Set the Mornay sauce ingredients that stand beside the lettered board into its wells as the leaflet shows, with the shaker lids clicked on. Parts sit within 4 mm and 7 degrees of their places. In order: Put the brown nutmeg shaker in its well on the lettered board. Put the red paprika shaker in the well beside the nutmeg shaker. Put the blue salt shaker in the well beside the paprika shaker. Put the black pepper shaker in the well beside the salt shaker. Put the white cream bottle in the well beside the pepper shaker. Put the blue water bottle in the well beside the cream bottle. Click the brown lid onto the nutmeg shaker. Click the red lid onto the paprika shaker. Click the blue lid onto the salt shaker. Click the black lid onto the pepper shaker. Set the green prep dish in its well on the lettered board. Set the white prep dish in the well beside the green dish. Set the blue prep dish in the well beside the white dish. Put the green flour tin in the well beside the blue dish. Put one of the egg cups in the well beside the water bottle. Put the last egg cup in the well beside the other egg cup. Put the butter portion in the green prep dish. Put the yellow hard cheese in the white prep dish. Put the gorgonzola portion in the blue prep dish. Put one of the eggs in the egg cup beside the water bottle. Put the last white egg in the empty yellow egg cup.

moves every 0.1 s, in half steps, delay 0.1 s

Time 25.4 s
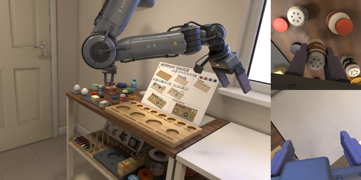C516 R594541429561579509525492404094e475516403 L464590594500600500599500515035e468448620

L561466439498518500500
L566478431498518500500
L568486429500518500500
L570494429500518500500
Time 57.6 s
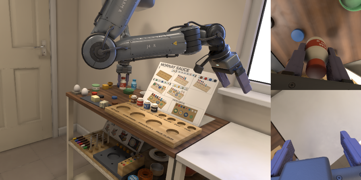C516 R594541429561579509525491404094e475516403 L491587583500600500598500521040e472453620

L564474415
L567476413
L567478413e555560489
L565480413e569568482
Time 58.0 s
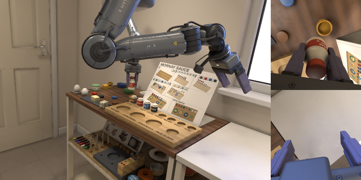C516 R594541429561579509525491404094e475516403 L505581563500600500598500521040e481464618

L566482415
L565484413
L565488413
L567492413
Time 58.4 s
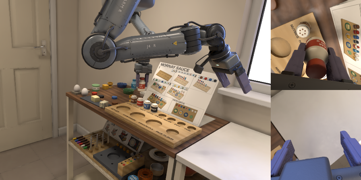C516 R594541429561579509525491404094e475516403 L520577544501600500598499521040e499481610

L567496413e606564427
L565502411e618542422
L565512413e624518420
L562524417e614502422
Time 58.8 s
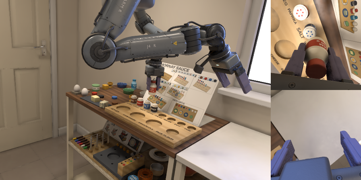C516 R594541429561579509525491404094e475516403 L534577524500600500598500521040e524491593

L552542433e572510430
L539556448e533522444
L522562469e500530464
L511560487e483530481
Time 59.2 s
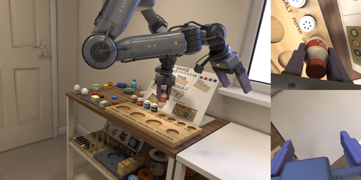C516 R594541429561579509525491404094e475516403 L545588511500600500598500521040e534495579

L502546496
L500530500
hold
L498504502
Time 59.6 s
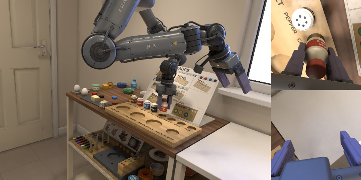C516 R594541429561579509525491404094e475516403 L546597510500600500598500521040e532498578

hold
hold
L500504500
L500512500
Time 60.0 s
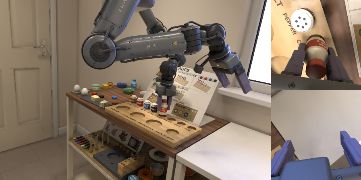C516 R594541429561579509525491404094e475516403 L546597510500600500598500521040e532498578

L500520500
L500524500
L500518500
L500512500
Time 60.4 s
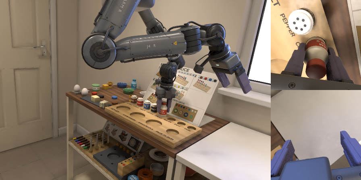C516 R594541429561579509525491404094e475516403 L545602510500600500598500521040e531500577

hold
hold
L500502500500500500511
hold
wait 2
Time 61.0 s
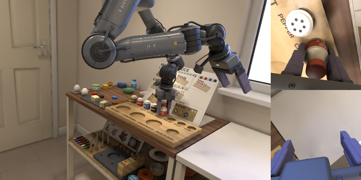C516 R594541429561579509525491404094e475516403 L546602510500600500598500521040e531500577

hold
hold
L500496500
L500484500
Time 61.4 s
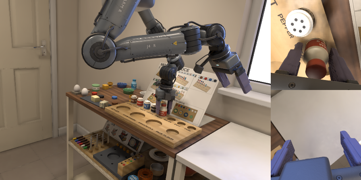C516 R594541429561579509525491404094e475516403 L546602510500600500598500521051e531500577

L500468502
L498448506
L495432512500498500500
L489424527498488500500e498470542
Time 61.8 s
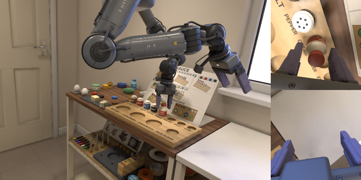C516 R594541429561579509525491404094e475516403 L545591511501600500598499521051e531497581

L479424549498478500511
L468436570498474500500
L462454580496472500500
L457468588496472500500
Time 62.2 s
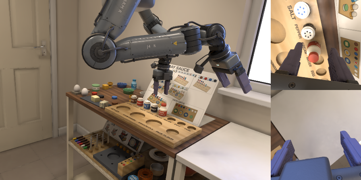C516 R594541429561579509525492404094e475516403 L539577525502600498592499539055e522488597

L457478594496472500500
L459488596496472500500
L461492596496472498500
L459496594496474498500
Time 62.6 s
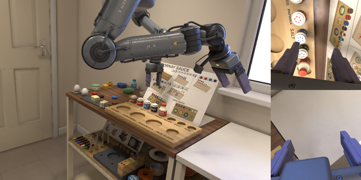C516 R594541429561579509525492404094e475516403 L530574546503600495581500558062e500474613

L459500596496474498500
L463502596496472496500
L465502598498472496500
L465504596498472498500
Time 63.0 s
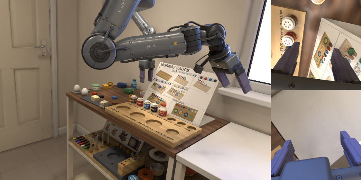C516 R594541429561579509525492404094e475516403 L521574567506600494567500574062e481457620

L465508596496472496500
L465510598498472496500
L467510600498472496500
L471510599498472496500
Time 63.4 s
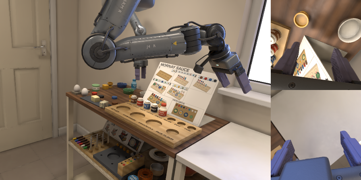C516 R594541429561579509525492404094e475516403 L514576589510599494550500587062e471445621

L471512599498474496500
L473514599498474496500
L473514601498472498500
L477514601500472496500
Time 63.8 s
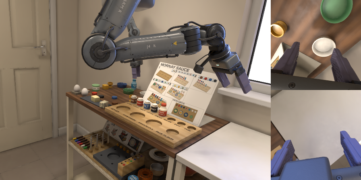C516 R594541429561579509525491404094e475516403 L508579612514599495531500595062e468441620

L479516601500472496500
L483518599498472496500
L489520602500472496500
L493522602500472496500
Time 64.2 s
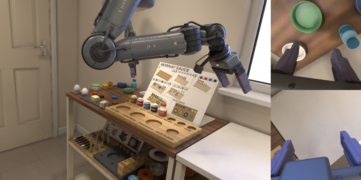C516 R594541429561579509525491404094e475516403 L504583634518598498509500600062e469443620

L499524596500474496500
L504520570500482498500
L508516540502492500500
L505512518502496500500
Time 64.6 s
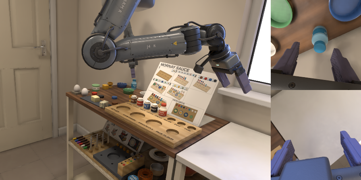C516 R594541429561579509525491404094e475516403 L505587650519598500495500600062e473451620

L504508506
hold
hold
hold
L502530500
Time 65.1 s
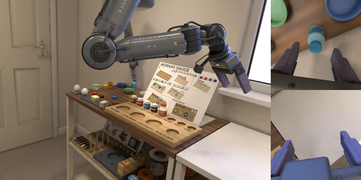C516 R594541429561579509525491404094e475516403 L505588651520598501495500600062e473452620

L506560500
L508574494
L508570498500500500469
L506546500
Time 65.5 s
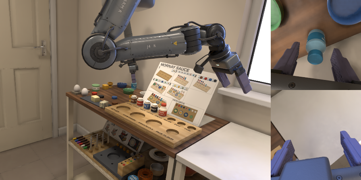C516 R594541429561579509525491404094e475516403 L507601651520598501495501600062e479467617

L502522500
hold
hold
hold
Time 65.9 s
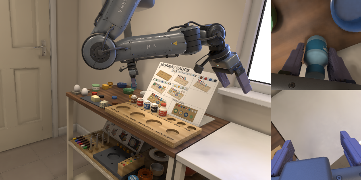C516 R594541429561579509525491404094e475516403 L507606651520598501495500600041e480470616

hold
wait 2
L500484500
L502466500
L504452496
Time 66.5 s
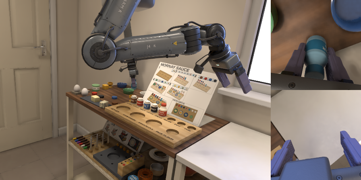C516 R594541429561579509525491404094e475516403 L507603651520598501495500600040e479466618

L507444484
L514436461500502500500
L519434437500504500500
L522442419498506500500
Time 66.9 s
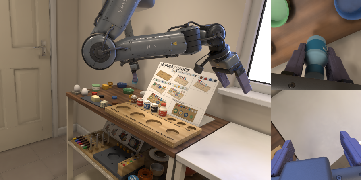C516 R594541429561579509525491404094e475516403 L509590645520598502496499600040e473451620

L523454409498506500500
L523462405500506500500
L521466403500506500500
L519470401498506500500
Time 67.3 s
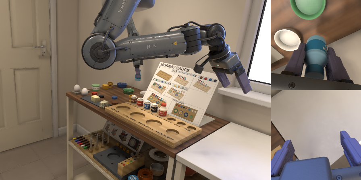C516 R594541429561579509525491404094e475516403 L514580624520598501500499600040e470442620

L519474401498506500500
L519476399
L519478399500504500500
L519480397500506500500
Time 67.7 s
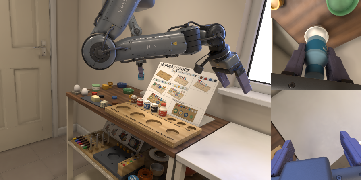C516 R594541429561579509525491404094e475516403 L518574602520598500504500600040e469441620

L519482397498506500500
L521484397498506500500
L521486397500506500500
L521488397500506500500
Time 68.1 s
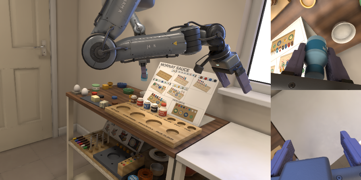C516 R594541429561579509525491404094e475516403 L523570579520598498508500600040e473448621

L521488397500506500500
L521490397500504500500e552566493
L523492397500504500500
L527494399500506500500
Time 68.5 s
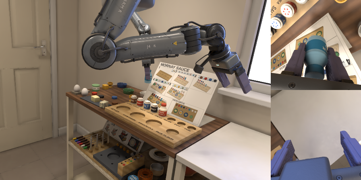C516 R594541429561579509525491404094e475516403 L527568556520598498512500599040e484463619

L525496397500506502500
L527498397500506500500
L529502397500506500500
L531506399e607590413
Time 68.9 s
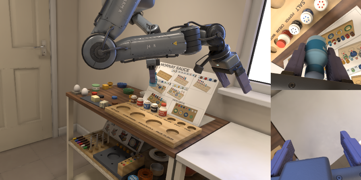C516 R594541429561579509525491404094e475516403 L533567533520598496517500599040e503484607

L533510400500504502500e615570404
L539516402500506500500e621538402
L543524410502506500500e609520405
L548538422e570520419
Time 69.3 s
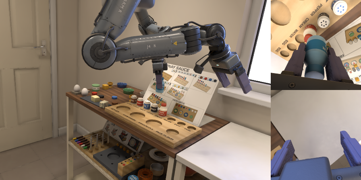C516 R594541429561579509525491404094e475516403 L541570511520598496521500598040e528495586

L552552433500504502500e533524438
L548566454498506500500e504524466
L545578478498506500500e495516486
L532576498e496506496
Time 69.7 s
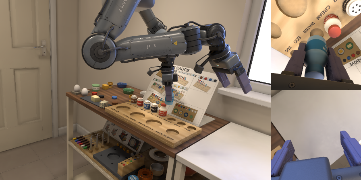C516 R594541429561579509525491404094e475516403 L552583498519598496524500597040e532500576

L520562505498502498500
L508546506
L502530506
L500514504
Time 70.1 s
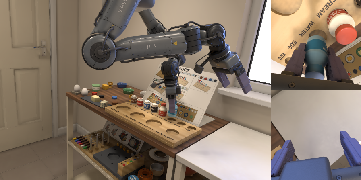C516 R594541429561579509525491404094e475516403 L556596499519598495526500597040e532500575

hold
hold
L500506502
L500514502
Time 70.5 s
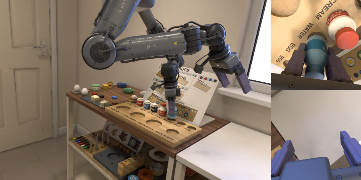C516 R594541429561579509525491404094e475516403 L556597499519598495526500597040e531500575

L498520502
L498524500
L500520500
L500512500
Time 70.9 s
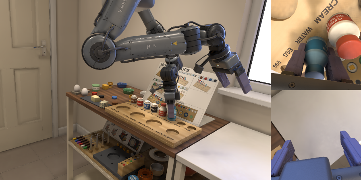C516 R594541429561579509525491404094e475516403 L556602499519598495526500597040e531502574

L500504500
hold
hold
L500502500500500500512
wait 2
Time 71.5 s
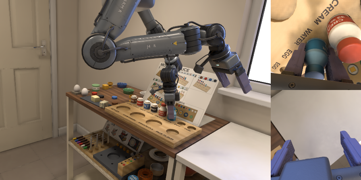C516 R594541429561579509525491404094e475516403 L556602499519598495526500597040e531502574

hold
hold
hold
L500490500
L500476500e506492506
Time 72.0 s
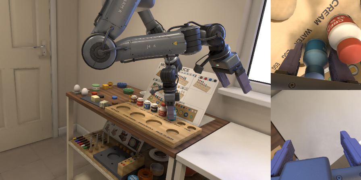C516 R594541429561579509525491404094e475516403 L556602499519598495526500597052e531502574

L500456502e505488510
L498438504e501488516
L488428509500496502500e495490520
L475420519502490504500e491494520
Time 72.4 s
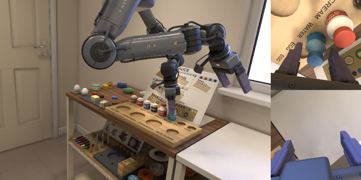C516 R594541429561579509525491404094e475516403 L555591500519598494525501597052e531499578

L456428532502486504505e485496521
L440446545502484506500
L425468556502482506500
L417486562502482506500
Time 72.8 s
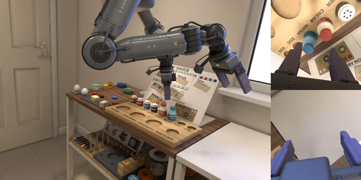C516 R594541429561579509525492404094e475516403 L545577508516599497515501599052e525498586

L413500564502482508500
L413508564502480506500
L413516562502482506500e427466564
L413522562500482506500e425450566
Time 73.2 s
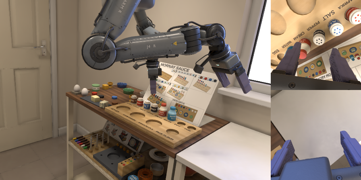C516 R594541429561579509525492404094e475516403 L526577522512599500500500600057e510493599

L417524562500482506500
L417526560498482506500
L419528558498482506500
L419530560498482506500
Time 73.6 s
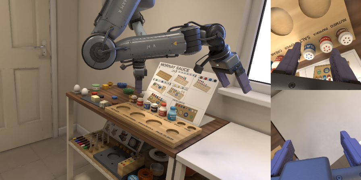C516 R594541429561579509525492404094e475516403 L507583535507600501486500599057e493481611

L421534558498482504500
L421538558498482504500
L421542558498482504500
L425546556498482506500e478488505
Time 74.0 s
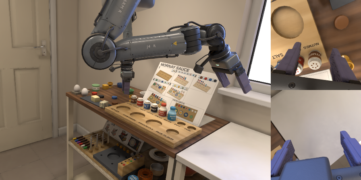C516 R594541429561579509525492404094e475516403 L489591548503600501472500596057e482474615

L440540543498486504500
L469528522
L486518509500498502500
L496510502
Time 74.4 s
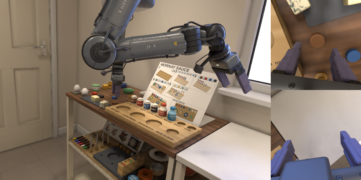C516 R594541429561579509525492404094e475516403 L478598556500600500465501594057e481474615

L500506500
hold
L500500500
hold
